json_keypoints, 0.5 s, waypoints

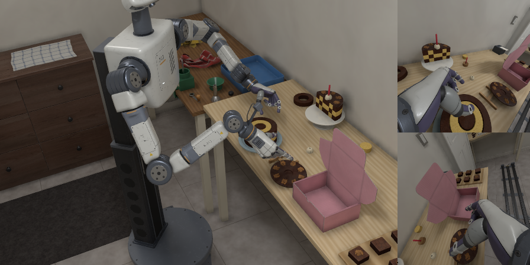R 606 -81 220, 46 68 -57, 66 -69 -30, 72, tips 15 -12 123, 15 106 124, 6 44 74, -10 40 66, -22 39 60. L 480 241 152, 32 -66 -67, -90 -43 0, 40, tips 15 -9 124, 15 -84 125, 7 -43 74, -10 -41 66, -21 -39 59. Base. Camera 873 -1400 1271, -34 74 -59, 93 36 -9
{"right": {"points": [550.9, -163.3, 288.4, 575.1, -49.7, 233.5, 636.0, -113.0, 206.3], "thumb": [15.1, -12.3, 123.0], "index": [15.4, 105.5, 123.8], "middle": [6.2, 43.6, 74.5], "ring": [-9.7, 40.0, 66.0], "little": [-21.7, 38.6, 59.8]}, "left": {"points": [441.4, 320.8, 232.6, 452.9, 228.2, 151.5, 506.7, 253.9, 151.7], "thumb": [14.8, -9.2, 124.4], "index": [15.1, -84.2, 125.4], "middle": [6.6, -43.4, 73.9], "ring": [-9.9, -40.5, 65.8], "little": [-21.1, -39.3, 59.3]}, "base": [0.0, 0.0, 0.000]}

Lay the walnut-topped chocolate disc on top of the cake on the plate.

{"right": {"points": [548.9, -167.1, 237.0, 581.2, -49.2, 198.1, 589.6, -108.9, 130.2], "thumb": [14.9, -12.0, 123.1], "index": [15.7, 105.7, 124.2], "middle": [6.4, 43.5, 75.1], "ring": [-9.8, 40.1, 66.6], "little": [-21.1, 38.7, 59.9]}, "left": {"points": [441.0, 321.0, 232.1, 452.5, 228.4, 151.1, 506.3, 254.1, 151.3], "thumb": [15.5, -9.4, 124.4], "index": [15.1, -84.7, 125.3], "middle": [6.6, -43.4, 74.0], "ring": [-9.9, -40.6, 65.9], "little": [-20.9, -39.1, 59.3]}, "base": [0.4, -0.5, 0.000]}
